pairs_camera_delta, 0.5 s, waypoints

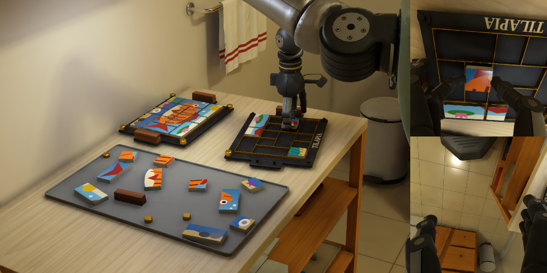R 523 -133 1481, 6 89 45, -97 -6 25, 126, tips 0 -75 145, 23 74 147, 0 74 147, -23 74 147. L 233 -46 1706, 6 89 46, -32 45 -83, 36, tips 0 27 145, 23 -78 145, 0 -26 146, -23 -77 145. Base. Camera 1632, -6 -89 -45

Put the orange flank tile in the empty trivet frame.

R: position x=+0 y=+0 z=+0 rotation rx=+0.1 ry=+0.0 rz=+0.0 | L: position x=+0 y=+8 z=+6 rotation rx=-1.7 ry=-0.6 rz=+0.2 grip=-15 thumb thumb_x=+0 thumb_y=-9 thumb_z=-2 index index_x=+0 index_y=+0 index_z=+0 middle middle_x=+0 middle_y=+13 middle_z=-3 ring ring_x=+0 ring_y=+0 ring_z=+0 | base forward=+0 left=+0 turn_left=+0.0
